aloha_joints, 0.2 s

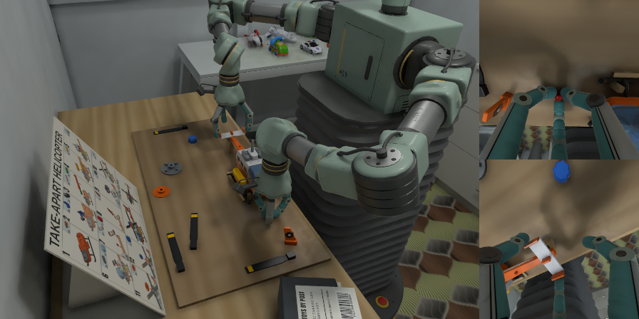R joints 93 49 -106 129 -125 93 23, 382 -210 86, 0 1 -100, -87 -49 -1, 96, tips 0 -60 147, 43 25 147, -50 30 147. L joints 82 37 -103 120 -133 93 -1, 403 146 25, 1 -1 -100, 52 -86 1, 10, tips 0 12 147, 12 -7 146, -12 -7 146. Torso joints 355. Base. Camera 734 745 686, -31 -75 -58, -93 37 2
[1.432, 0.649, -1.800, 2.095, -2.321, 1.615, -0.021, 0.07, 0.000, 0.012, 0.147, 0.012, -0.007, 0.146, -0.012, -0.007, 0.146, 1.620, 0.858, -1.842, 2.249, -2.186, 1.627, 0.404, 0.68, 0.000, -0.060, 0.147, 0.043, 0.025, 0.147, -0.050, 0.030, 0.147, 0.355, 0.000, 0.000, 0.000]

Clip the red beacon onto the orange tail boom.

[1.432, 0.649, -1.800, 2.095, -2.321, 1.615, -0.021, 0.00, 0.000, 0.008, 0.145, 0.006, -0.004, 0.143, -0.007, -0.004, 0.143, 1.653, 0.860, -1.825, 2.257, -2.155, 1.653, 0.393, 0.73, 0.000, -0.060, 0.147, 0.052, 0.029, 0.147, -0.051, 0.030, 0.147, 0.355, 0.000, 0.000, 0.000]
